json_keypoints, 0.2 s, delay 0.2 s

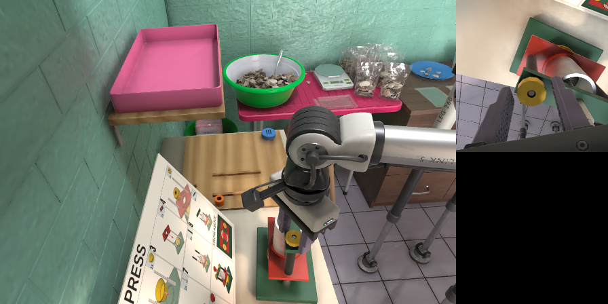R 753 163 205, 1 -1 -100, 30 -95 1, 42. Base. Camera 919 444 678, -15 -74 -65, -97 23 -5
{"arm": {"points": [751.8, 163.5, 324.6, 743.8, 192.4, 204.3, 762.7, 133.0, 204.9]}, "base": [0.0, 0.0, 0.000]}

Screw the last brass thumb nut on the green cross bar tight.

{"arm": {"points": [754.2, 163.7, 324.6, 736.5, 188.9, 204.5, 770.4, 136.5, 204.7]}, "base": [0.2, 0.2, 0.000]}
